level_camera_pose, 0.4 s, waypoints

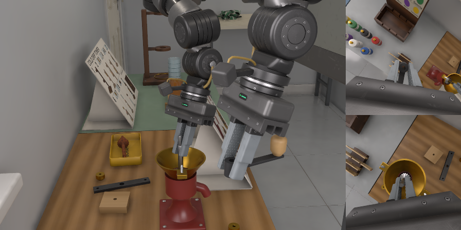R 7 433 846, -26 93 -27, -73 0 68, 11. L 80 302 532, -32 94 -15, -42 0 91, 23. Base. Camera 618, -1 38 93, 100 3 0
R502608461474593473427500568011 L520575383468594485458500591023 B500500500

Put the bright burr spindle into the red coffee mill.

R502608461474593473427500568036 L520575383468594485458500591000
